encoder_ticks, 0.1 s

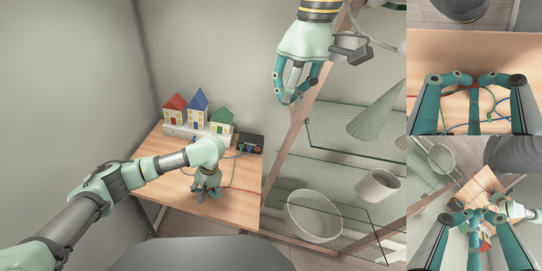R joints 124 39 -92 98 -110 133 103, 446 -206 408, 0 -1 -100, 0 100 -1, 0, tips 0 -8 146, 7 3 147, -6 3 147. L joints 59 7 -75 93 100 -124 45, 445 -37 11, 3 -1 -100, -22 98 -2, 13, tips 0 16 131, 13 -5 132, -12 -7 133. Torso joints 372. Base. Head -2 43. Camera 109 -4 612, 73 -3 -68, -4 -100 0
3456,2496,996,3164,794,3557,3221,0,0,-8,146,7,3,147,-6,3,147,2716,2128,1192,3112,3190,636,2560,13,0,16,131,13,-5,132,-12,-7,133,372,0,0,2048,2021,2534

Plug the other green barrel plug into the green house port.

3454,2498,998,3163,796,3556,3219,1,0,-5,145,2,0,144,-2,0,144,2716,2128,1193,3112,3190,636,2560,0,0,12,130,6,-3,128,-4,-2,128,372,0,0,2048,2021,2534
